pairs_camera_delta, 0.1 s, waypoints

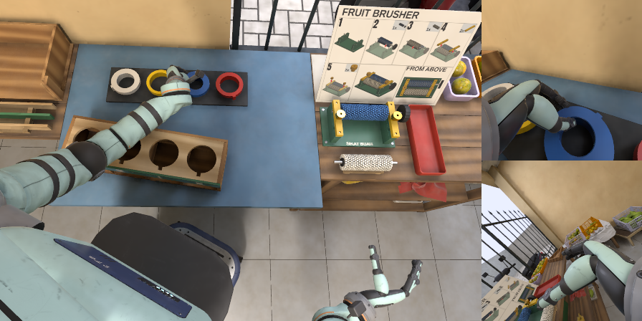R 323 203 632, 30 -88 37, 95 32 0, 81, tips 13 -10 103, 18 89 104, 3 89 105. L -177 -278 993, 35 -17 92, 74 65 -17, 18, tips 13 -19 105, 18 -49 106, 4 -51 105. Base. Camera 896, 6 -31 -95

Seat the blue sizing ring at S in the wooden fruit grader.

R: position x=+0 y=+0 z=+0 rotation rx=+0.0 ry=+0.1 rz=+0.0 | L: position x=+0 y=+0 z=-1 grip=-17 thumb thumb_x=+1 thumb_y=-12 thumb_z=-2 index index_x=+0 index_y=+4 index_z=-2 middle middle_x=+0 middle_y=+5 middle_z=-1 | base forward=+0 left=+0 turn_left=-0.1
